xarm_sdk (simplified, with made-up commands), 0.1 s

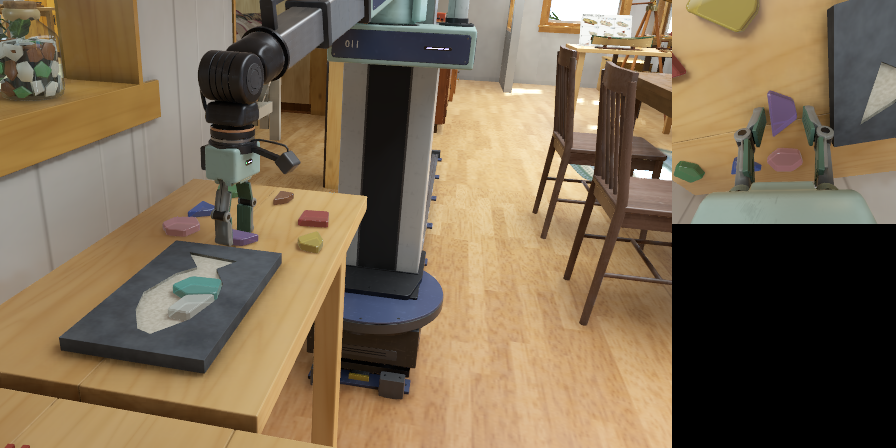R 808 -122 20, 0 0 -100, 98 -19 0, 48. Camera 1594 184 357, -92 -17 -36, -20 98 4
arm.set_servo_cartesian([808.0, -121.9, 20.0, 179.8, 0.0, 78.8])
arm.set_gripper_position(427)

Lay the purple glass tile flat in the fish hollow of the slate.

arm.set_servo_cartesian([808.0, -121.9, 20.2, 179.8, 0.0, 78.8])
arm.set_gripper_position(187)
